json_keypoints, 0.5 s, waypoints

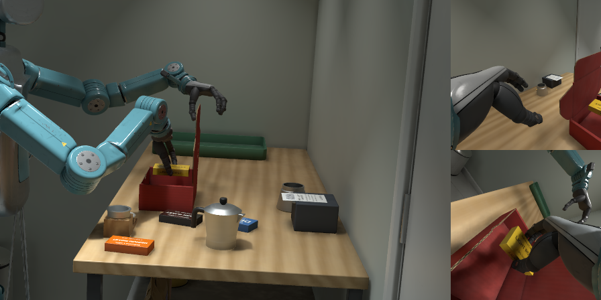R 542 -29 99, 33 2 -94, 18 98 8, 52, tips 14 13 124, 21 79 126, 4 80 125. L 678 193 225, 0 -67 -74, -85 40 -35, 70, tips 15 -4 124, 21 -90 125, 4 -89 125. Base. Camera 297 -1983 548, 20 96 -19, 98 -19 6
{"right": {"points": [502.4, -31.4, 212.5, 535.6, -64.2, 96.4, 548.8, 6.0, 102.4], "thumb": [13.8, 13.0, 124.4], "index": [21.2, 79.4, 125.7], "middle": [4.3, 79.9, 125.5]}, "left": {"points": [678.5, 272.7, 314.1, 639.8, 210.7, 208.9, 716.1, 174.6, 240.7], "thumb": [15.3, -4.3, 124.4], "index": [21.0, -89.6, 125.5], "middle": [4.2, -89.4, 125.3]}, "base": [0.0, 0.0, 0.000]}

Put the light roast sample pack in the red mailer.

{"right": {"points": [503.2, -31.4, 151.7, 538.4, -57.2, 36.4, 548.5, -1.5, 41.0], "thumb": [14.0, 21.8, 123.6], "index": [21.0, 75.2, 125.0], "middle": [4.2, 77.4, 124.4]}, "left": {"points": [678.5, 272.6, 314.2, 639.7, 210.7, 208.8, 716.2, 174.4, 240.8], "thumb": [15.4, -3.9, 124.4], "index": [21.1, -89.0, 125.5], "middle": [4.2, -89.2, 125.3]}, "base": [0.2, 0.1, 0.000]}
